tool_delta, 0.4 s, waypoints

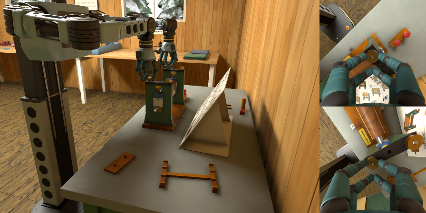R -58 238 982, 0 100 0, 71 0 -71, 20, tips 18 -18 131, 19 18 131, -19 8 127, -19 -3 127. L 50 238 1267, 0 100 0, 83 0 56, 20, tips 19 17 130, 19 -19 130, -19 -5 127, -19 6 127. Base. Camera 481, 0 36 93, 100 -1 0

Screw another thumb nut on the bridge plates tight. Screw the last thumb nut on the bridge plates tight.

R509483500500500627485t500516494i500473487m500487493r500513493 L512483500500500627485t500486495i500524490m500512494r500489494 B500500500
